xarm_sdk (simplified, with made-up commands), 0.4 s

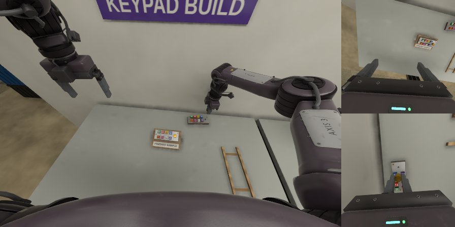R 616 -248 117, 0 0 -100, -100 1 0, 18. L 434 277 430, 0 0 -100, 0 -100 0, 110. Base. Head 0 51. Camera 139 2 695, 62 0 -79, 0 -100 0
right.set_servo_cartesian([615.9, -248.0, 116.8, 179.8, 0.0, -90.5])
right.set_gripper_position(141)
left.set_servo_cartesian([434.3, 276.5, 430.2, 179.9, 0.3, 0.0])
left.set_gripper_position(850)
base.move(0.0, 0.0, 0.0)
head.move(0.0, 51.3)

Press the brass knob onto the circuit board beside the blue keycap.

right.set_servo_cartesian([611.4, -249.9, 93.8, 180.0, 0.1, -90.5])
right.set_gripper_position(0)
left.set_servo_cartesian([430.1, 275.0, 432.0, 180.0, 0.0, 0.0])
base.move(-1.1, -0.2, 0.0)
